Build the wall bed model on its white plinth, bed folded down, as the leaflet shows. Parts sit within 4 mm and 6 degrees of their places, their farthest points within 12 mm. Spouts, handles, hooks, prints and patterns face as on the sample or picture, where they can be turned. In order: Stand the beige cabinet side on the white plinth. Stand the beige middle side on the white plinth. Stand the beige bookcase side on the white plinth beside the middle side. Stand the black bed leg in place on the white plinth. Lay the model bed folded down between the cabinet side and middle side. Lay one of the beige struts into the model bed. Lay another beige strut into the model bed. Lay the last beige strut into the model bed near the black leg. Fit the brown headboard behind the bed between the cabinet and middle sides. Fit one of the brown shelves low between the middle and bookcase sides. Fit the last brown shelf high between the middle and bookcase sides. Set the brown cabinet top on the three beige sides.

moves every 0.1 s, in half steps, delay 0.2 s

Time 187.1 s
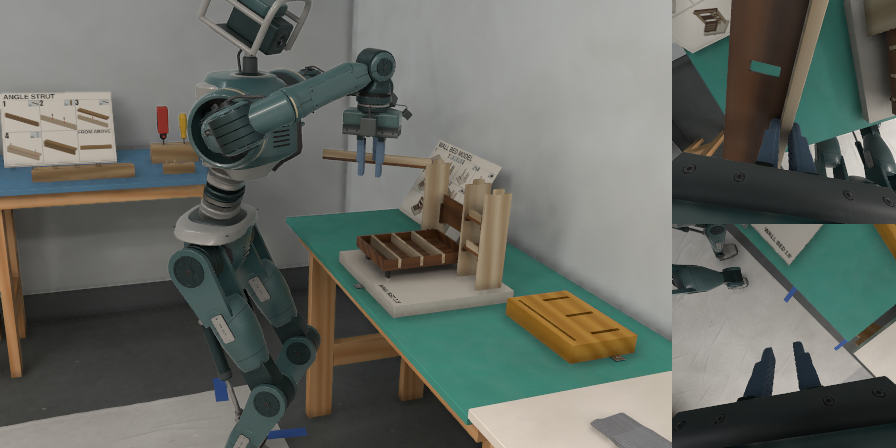C519 R519595594499600499597500476024e456566564 L535627774499600501471501404012e480580826

L539430436500530500500
L544450424500530500500
L547468414500530500500
L548484406500528500500
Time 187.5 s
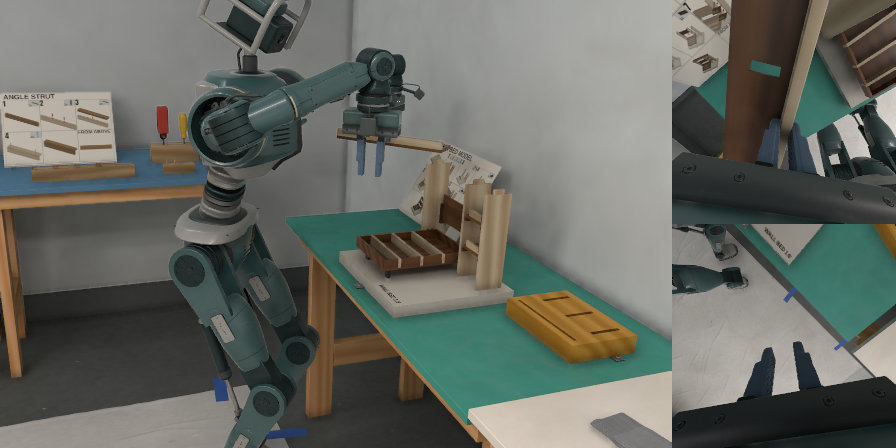C519 R519595594500600499597500476024e456566564 L543611761499600501449500414012e500582820

L551494401500528500500
L550498399499528498500
L552498398499528498500
L552498398499526498500
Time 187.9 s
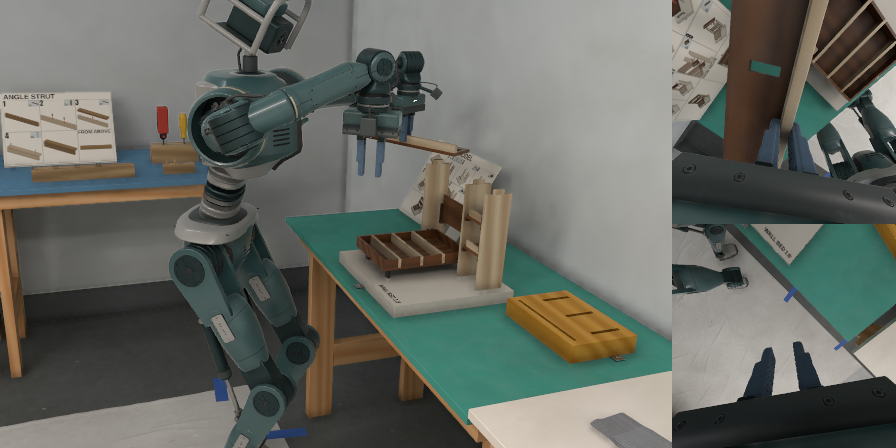C519 R519595594500600499597500476024e456566564 L553608741499600501432500427012e521584804

L552498398500526500500
L552496398499528498500
L550494399499526498500e520386429
L549490399499526498500
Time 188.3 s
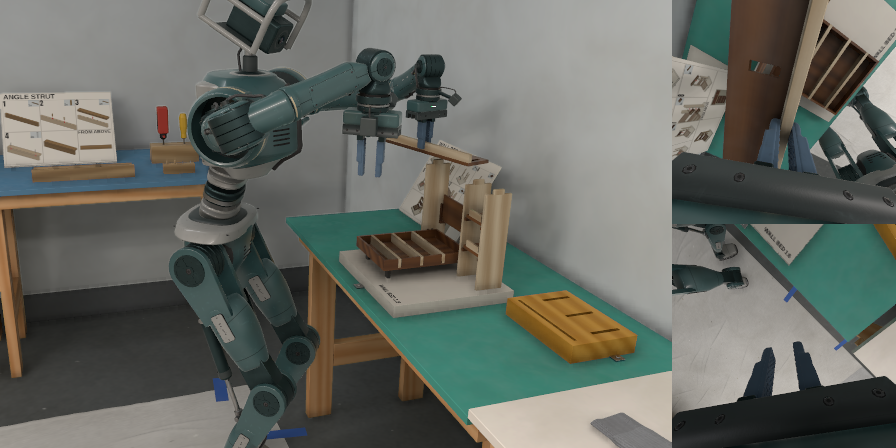C519 R519595594500600499597500476024e456566564 L564608719499600501419499442012e535583784

L555484399498524499500
L547494408498522499500
L538506428499518498500
L526512450499512498500
